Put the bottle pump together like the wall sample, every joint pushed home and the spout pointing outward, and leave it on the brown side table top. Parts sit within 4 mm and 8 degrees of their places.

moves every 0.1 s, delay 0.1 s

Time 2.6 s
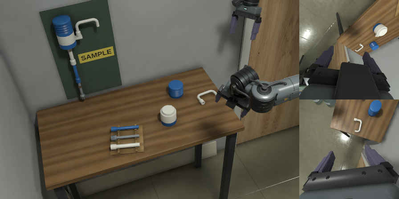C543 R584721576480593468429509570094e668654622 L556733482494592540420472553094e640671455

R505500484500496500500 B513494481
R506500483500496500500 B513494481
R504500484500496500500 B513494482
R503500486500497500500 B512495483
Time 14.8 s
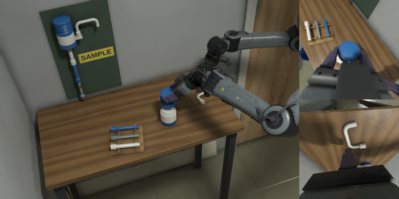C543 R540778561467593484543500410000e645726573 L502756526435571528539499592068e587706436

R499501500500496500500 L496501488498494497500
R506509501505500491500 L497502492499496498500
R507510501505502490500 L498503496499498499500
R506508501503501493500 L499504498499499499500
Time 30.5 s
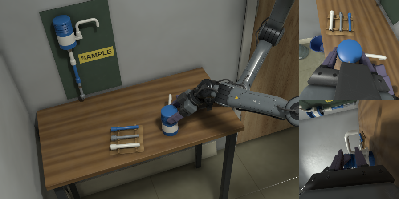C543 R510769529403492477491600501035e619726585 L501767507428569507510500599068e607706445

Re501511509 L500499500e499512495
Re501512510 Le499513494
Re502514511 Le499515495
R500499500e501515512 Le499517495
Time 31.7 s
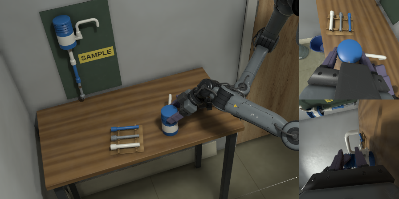C543 R510769529403492477491600501035e620745599 L501767507428569508510500599068e606728440

Re499517508 Le499519500
Re499517507 Le499519501
Re499517506 Le499519502
Re499517506 L500500500e499519502
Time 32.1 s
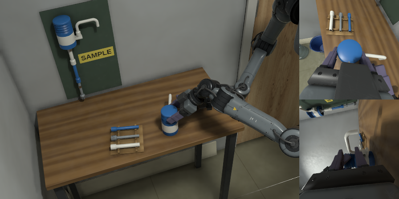C543 R510769529403492477491600501035e620753602 L501767507428569508510500599068e605736440

Re498517506 Le498519502
R499501500e498515505 Le498517503
Re498512504 Le499514503
Re499509503 Le499510503
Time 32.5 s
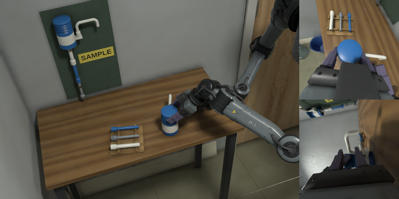C543 R510769529403492477491600501035e619760605 L501767507428569507510500599068e605744441

Re500508502 L500501500e499508502
L500501500e499506501
Le500504501
hold
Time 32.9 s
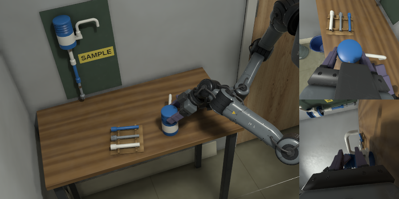C543 R510769529403492477491600501035e618764606 L502767507428569508510500599068e604748442

hold
hold
hold
R507501501500500500504 L500490500
R514501503501500499500 L499479498499501501500
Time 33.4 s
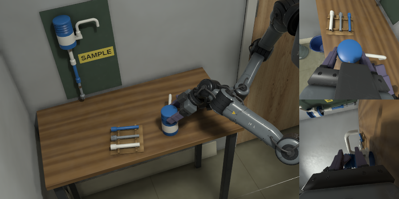C543 R510769529403491477491600501035e618764606 L501767507428569508510500599068e604749442

R514500505507501494500 L495470493492506502500
R509497506513502489500 L490467486484511504500
R495493503517502486500 L485473478478515506500
R483491498519501485500 L484483473475518506500
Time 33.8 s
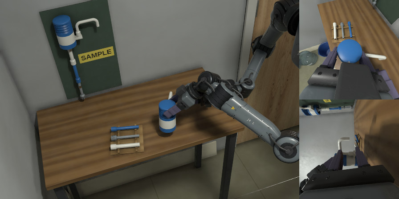C543 R515769531402506479503599515039e621762610 L499754503426567505522517596068e601746442

R477491493519499485500 L488492474474519505500
R476493490519498484500 L493496478473519504500
R476495489519497484500 L497500483473519504500
R475496488518496485500 L499501485474520503500
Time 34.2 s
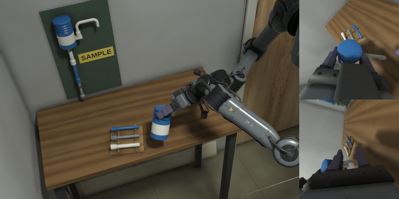C543 R505765528407533483523587543039e610763605 L494750493422562501544554572068e597738432

R474497487518494487500 L501503487474521502500
R475497486517493488500 L504505490475522502500e495479477
R475498486516493488500 L506506493476523501500
R475499483515492489500 L508507494476523500500
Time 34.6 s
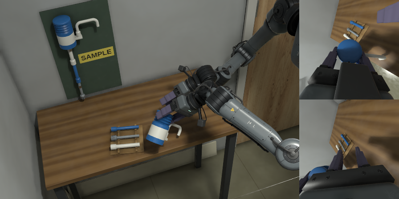C543 R494764522417554487533566567039e594762596 L495752488420560503558576528068e595729421

R475500481515491491500 L510507495477524501500
R475501481514491492500 L513509497479526501500
R474501481513490493500 L515509499480527501500
R474501479513490493500 L516510501481527501500
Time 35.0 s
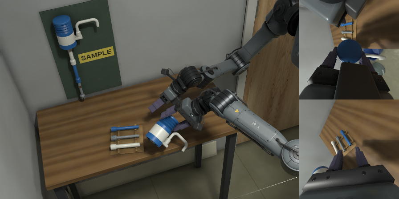C543 R483764514427567491531545584039e584761580 L501756486422562512559578477068e595721412

R473502478513490494500 L519511503482528502500
R471503477512489495500 L521512504483529502500
R471505475511489496500 L525513505484529503500
R470507473511489496500 L527514506486529504500
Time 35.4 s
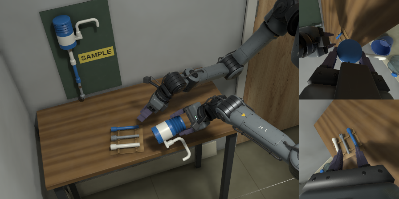C543 R470765504434575494519525595039e573755565 L509761488429565527537567436068e598715404

R470508473510490497500 L529515508488528505500
R472510474508490497500e480471469 L530514508490526505500e509493486
R475512476507492498500e484471470 L530514507492523505500
R478513478506493499500 L529513506493520504500
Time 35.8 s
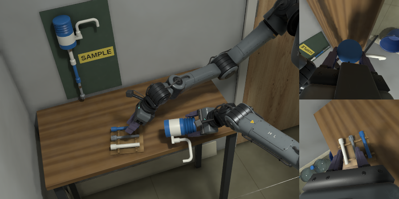C543 R458769492439579495505510599039e562742552 L522767491439567543502555416068e602712397

R482514482505494499500 L527512505494517504500
R487515487505494499500 L524510504496514504500
R492513493504496499500 L517507502497510503500
R497510497502498500500 L510504499498507502500
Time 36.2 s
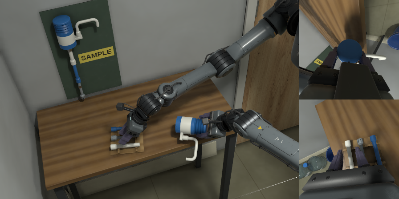C543 R451776484441581497496501600039e557729540 L533772493447567551478547415068e606712392

R499505500500499500500
hold
hold
hold
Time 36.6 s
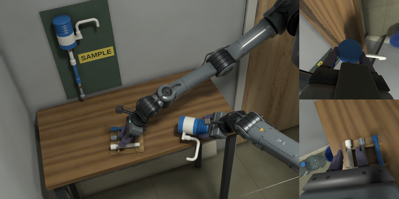C543 R451777484441581496494500600039e556727538 L535773493448567553474546415068e607712391

hold
R499511500
R498522499500500500460
R499523499
R499517500
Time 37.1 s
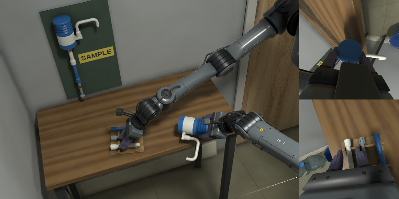C543 R450782484442581496494500600039e557725537 L535773493448567552474546415068e607712391

R500510501
hold
hold
R500500500
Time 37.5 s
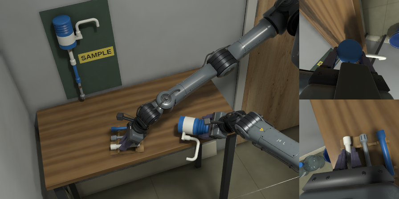C543 R450787484441581496494500600015e557724534 L535773493448567552474546415068e607712391

hold
hold
R500490500
R500479500
R503473503499501500500
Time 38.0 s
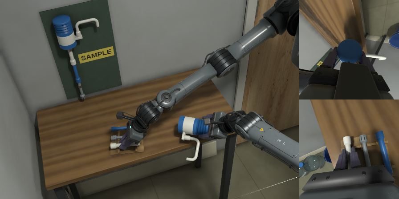C543 R450784484441581496494500600014e557724535 L535773493448568552474546415068e607712391

R507473508498503500500
R513480513497505500500
R518488518496507500500e512530521 L501500500500500501500
R523494522495509500500e517533522
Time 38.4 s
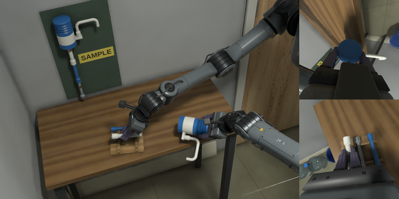C543 R454774488441581497500504600014e558732544 L535773493448567552474546415068e607712391

R528498524494510500500
R532503526493512500500
R537506527492513499500
R542508526492512499500
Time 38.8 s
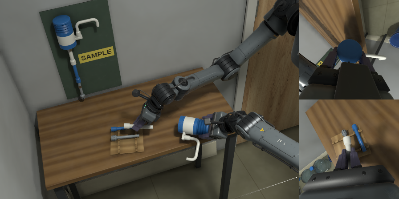C543 R467773499441580498516514598014e566747555 L535773493448567552474546415068e608712391

R545509523493511500500
R541507515495509500500
R533505506497506499500
R522503500498503499500
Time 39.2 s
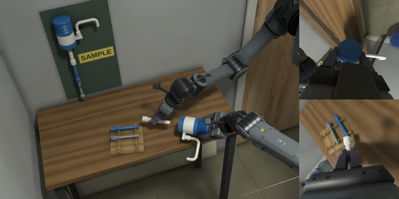C543 R485776508441580499530523593014e578758569 L535773493448567552474546415068e608712391

R512501498
R506500498
hold
hold
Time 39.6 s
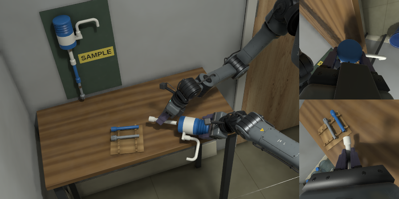C543 R491776507441581499531524592014e581760572 L535773493448567552474546415068e607712391

hold
R506500497
R512500495
R514500495500501500500
R512500496
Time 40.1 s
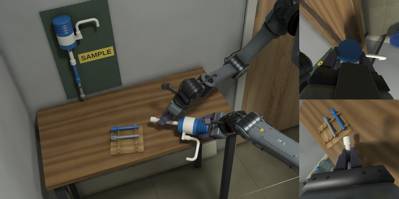C543 R493776506441581499531524592014e581760573 L535773493448567552474546415068e607712391

R509500496 L498499500
R508500497 L497499501
R509500496500499499500 L494498501
R509500497 L493497501501499502500
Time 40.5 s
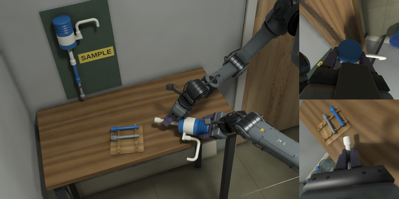C543 R497776505441581500532524592014e581760574 L535773493448568552474546415068e607712391

R510500496500499498500 L491497501
R512501495 L489496502501498503500
R511501494
R508501496
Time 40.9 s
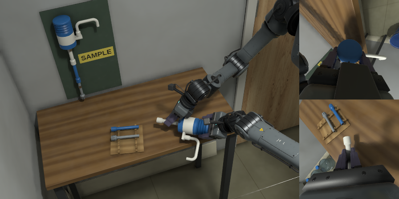C543 R499776505441581500532524592014e581760575 L535773493449568553473546415068e607712391

R504500497500499499500 L494497500501498502500
R501500498 L497498500500499502500
R499500499500499500500 L499500500500500501500
R498500500500500501500 L502500500
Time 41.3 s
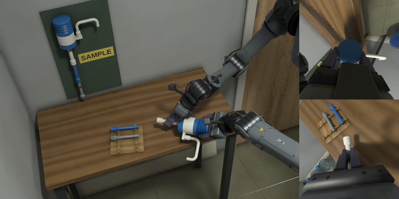C543 R499776505441581500532524592014e581760575 L535773493448568552473546415068e607712391

R499500500 L501500500
R500500501500500500500 L500499501
hold
L499499500
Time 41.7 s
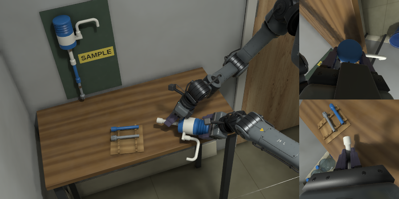C543 R499776505441581500532524592014e581760575 L535773493448568552473546415068e607712391

hold
R500500499
R500500499500500500525
hold
R500500500
hold
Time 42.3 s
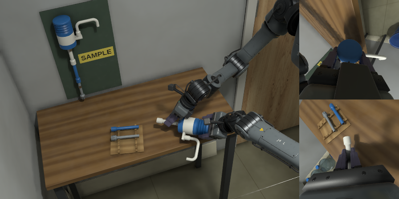C543 R499776504441581500532524592014e581760575 L535773493448568552473546415068e607712391

hold
hold
hold
hold
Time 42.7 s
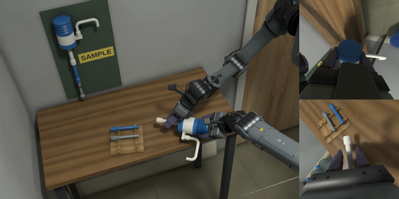C543 R499776504441581500532524592039e581760575 L535773493448568553473546415068e607712391

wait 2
R500490503
R499478506
R489467508502497501500
R476464509504494503500
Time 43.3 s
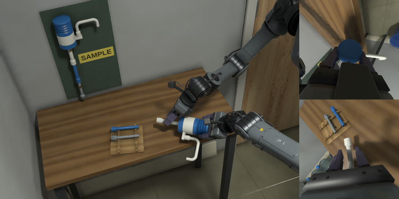C543 R499772506441581500532524592039e581760574 L535773493448568553473546415068e607712391

R459474507506491505500
R447489506508489505500
R442501504509487506500
R442508502509487507500e482485491
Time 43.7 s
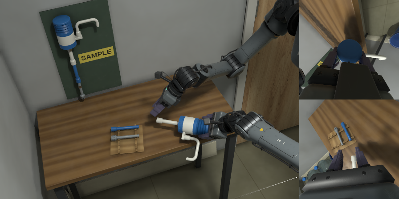C543 R482761509437577499519517597039e575756569 L535773493448568553473546415068e607712391

R444517502509488506500e482484493
R449523501508490506500e481483495
R461526501506492505500
R474526501504495503500
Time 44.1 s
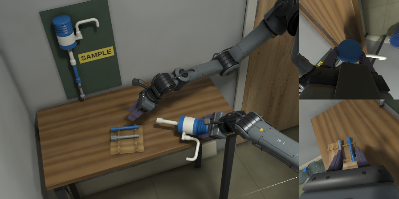C543 R458768509430572497500504600039e566748565 L535773493448568553473546415068e607712391

R487522501502497502500
R496515500
R499507500500499501500
hold
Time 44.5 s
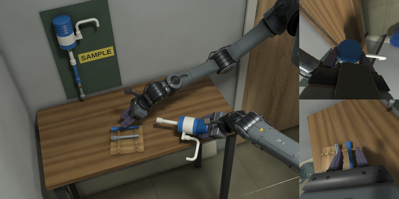C543 R451776509428570496495500600039e564746564 L535773493448568553473546415068e607712391

hold
R500512500
R500524500500500500460
R501525500
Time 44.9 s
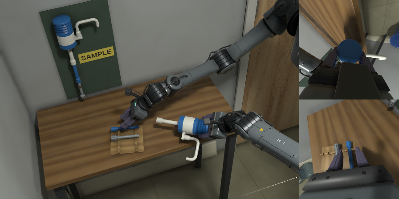C543 R451779509428569495494500600039e564746564 L535773493448568553473546415068e607712391

R500518500
R500510500
hold
hold
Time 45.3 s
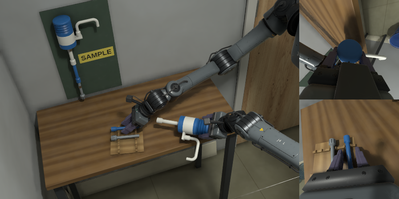C543 R451787509428569496494500600031e564746564 L535773493448568553473546415068e607712391

hold
hold
hold
R500489500
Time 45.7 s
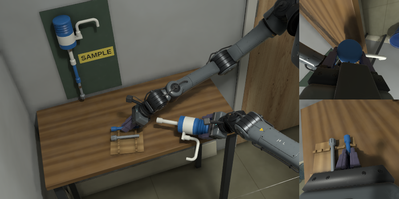C543 R451787509428569496494500600012e564747564 L535773493448568553473546415068e607712391

R502478501501502500500
R512475508501512498500
R525479514501521497500
R534489512502523497500
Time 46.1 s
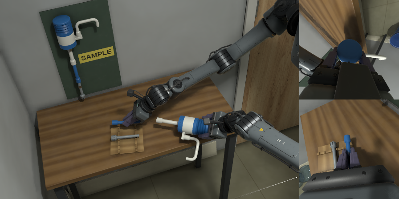C543 R454778512429571504506500600012e564746565 L535773493448568553473546415068e607712391

R535498509502520498500
R526501505501514499500
R516501501501507499500
R507500500
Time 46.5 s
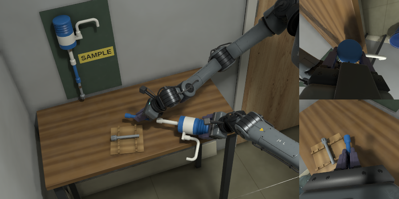C543 R467777515434572523530497595012e564746569 L535773493448568553473546415068e607712391

hold
hold
hold
R507500497500501501500
R514500495
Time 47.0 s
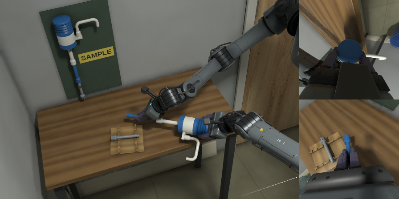C543 R468777515435572524531497595012e563746569 L535773493448568553473546415068e607712391

R513500496
R509500498
R507500498 L499499500
R507500497 L498499500500499501500
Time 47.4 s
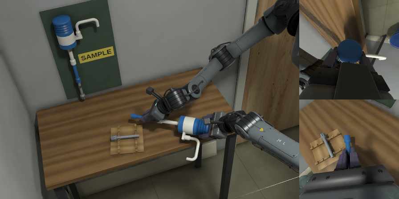C543 R474777514434571524532497595012e564746571 L535773493448568553473546415068e607712391

R507500497 L497499501
R508500496501500499500 L496498501501499502500
R508500495 L494497501
R510501494500499498500 L491496501
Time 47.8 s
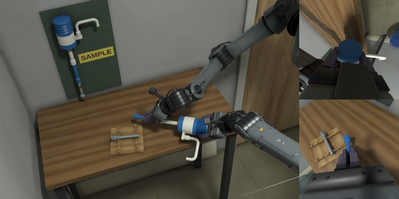C543 R476777513435571525532497595012e564746572 L535773493448567552474546415068e607712391

R509501494 L490495502501499503500
R508501494 L490496502
R504501496 L494497501501499503500
R501501498 L498498500501499502500
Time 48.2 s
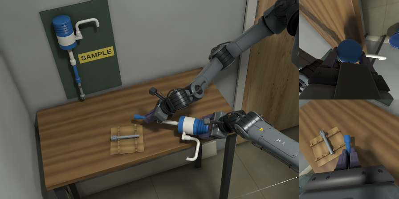C543 R476777513435572525532496595012e564746572 L535773493449568552474545415068e607712391

R499500500499500500500 L500499500501500501500
R498500501 L502501500
L501500500
R499500500 L500500500
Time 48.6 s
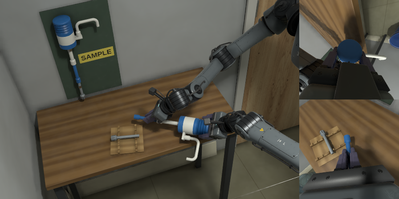C543 R476777512436573524532497595012e564747572 L535773493448567553473546415068e608712391

R499500500
L500499500
R500500500
hold
R500500500500500500527
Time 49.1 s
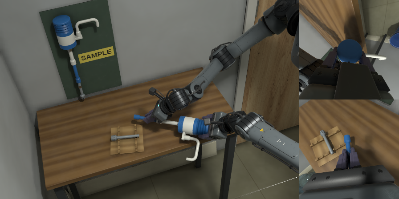C543 R476777512435572524532497595012e564747572 L535773493448567553473546415068e608712391

hold
hold
hold
hold
hold
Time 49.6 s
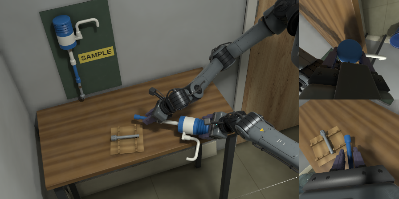C543 R476777512435572524532497595035e564747572 L535773493448567553473546415068e608712391

hold
hold
R499489500
R496477498500499500500
R483472490500494501500
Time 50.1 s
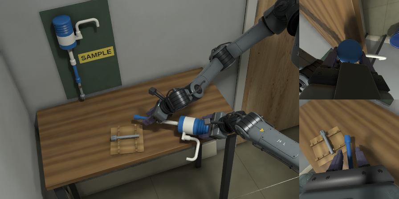C543 R476775512435572524532497595039e564746572 L535773493448567553473546415068e608712391

R469476481499487501500
R458491475498482502500e500500470
R455509472498479502500
R463521475499482503500
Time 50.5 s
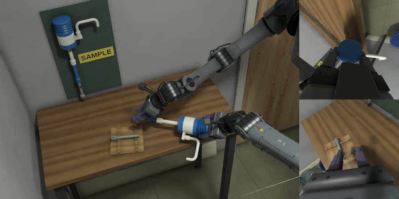C543 R464766505431572512515499599039e563745563 L535773493448567553473546415068e608712391

R473524482499488503500
R484520491499493502500
R494514496500496501500
R498507499
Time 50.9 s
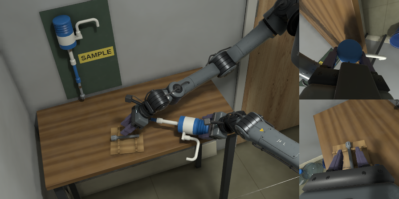C543 R452775497428570497496500600039e562742555 L535773493448567553473546415068e608712391

R500503500
hold
hold
R499512501
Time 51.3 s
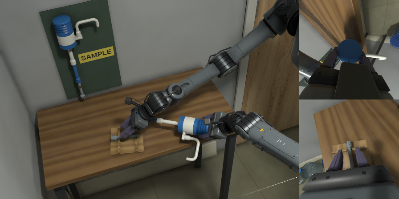C543 R451777497428569496494500600039e562742555 L535773493448567553473546415068e608712391

R499523500499499500460
R500523500
R500517500500500500500
R500510500
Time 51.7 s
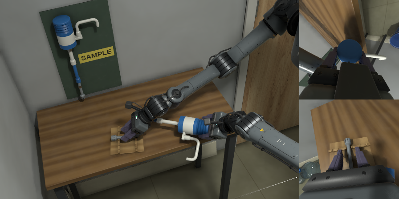C543 R451785497428569495494501600034e563743554 L535773493448567553473546415068e608712391

hold
hold
hold
hold
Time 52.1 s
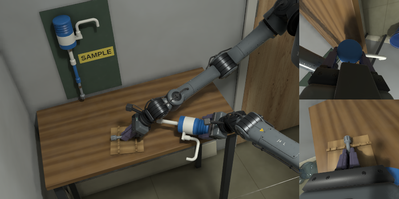C543 R451787497428569495494500600010e563743554 L535773493448567553473546415068e608712391

hold
R500490500
R499479503501501500500
R491474517505506499500e492490499
R482478533509512497500
